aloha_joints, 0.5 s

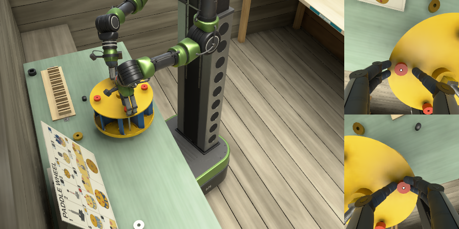R joints -27 -16 113 21 -62 146, 370 -38 187, 1 0 -100, -55 -83 -1, 19, tips 0 -18 144, 12 12 145, -12 24 147. L joints 0 -3 101 41 -104 87, 432 149 190, 0 0 -100, -20 -98 0, 44, tips 0 31 146, 12 -30 147, -12 -30 147. Torso joints 816. Base. Camera 978 1082 1230, -45 -54 -71, -77 64 -1
[-0.002, -0.051, 1.770, 0.711, -1.810, 1.510, 0.35, 0.000, 0.031, 0.146, 0.012, -0.030, 0.147, -0.012, -0.030, 0.147, -0.468, -0.282, 1.975, 0.366, -1.084, 2.553, 0.15, 0.000, -0.018, 0.144, 0.012, 0.012, 0.145, -0.012, 0.024, 0.147, 0.816, 0.000, 0.000, 0.000]

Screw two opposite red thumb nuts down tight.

[-0.002, -0.051, 1.769, 0.711, -1.811, 1.509, 0.35, 0.000, 0.031, 0.146, 0.012, -0.030, 0.147, -0.012, -0.031, 0.146, -0.475, -0.286, 1.977, 0.362, -1.083, 2.565, 0.20, 0.000, -0.021, 0.144, 0.012, 0.018, 0.145, -0.012, 0.025, 0.147, 0.816, 0.000, 0.000, 0.000]
